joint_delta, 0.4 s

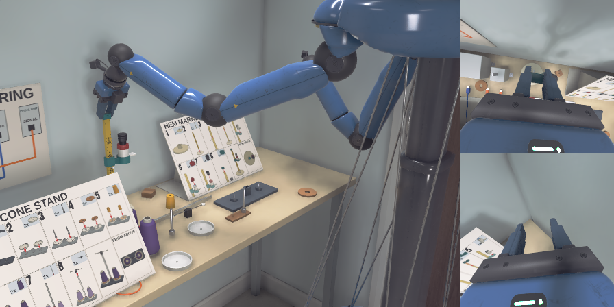R joints -10 13 131 144 97 25, 560 -263 339, 67 -47 -57, -58 -82 0, 52. L joints 31 58 65 15 -97 153, 716 530 361, 49 -1 -87, -2 -100 0, 26. Torso joints 693. Base. Camera -643 1391 822, 64 -68 -36, -73 -69 1

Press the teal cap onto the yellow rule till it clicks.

R500500499500499501500 L500503498500499500519 B500500500
